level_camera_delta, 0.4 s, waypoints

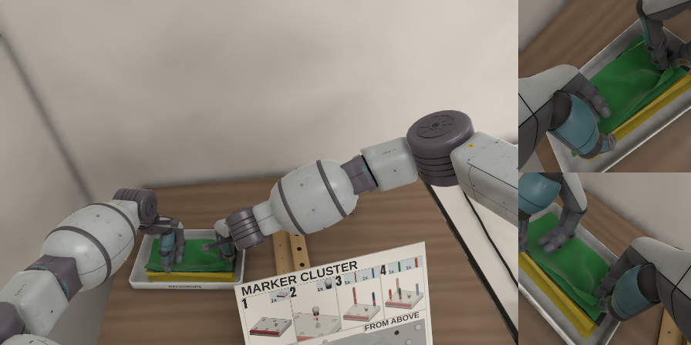R -150 880 632, -11 99 -9, -31 5 95, 0, tips 19 50 152, 31 65 155, 7 60 153. L -306 880 621, -4 91 -41, -19 -41 -89, 29, tips 21 -33 153, 30 -83 154, 6 -83 154. Base. Camera 931, -4 66 75, 100 6 0

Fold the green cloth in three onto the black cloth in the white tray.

R501501497t503510497i498493496m499502500 L500492500500499500501t500501500i500500500m500502500 B500500500
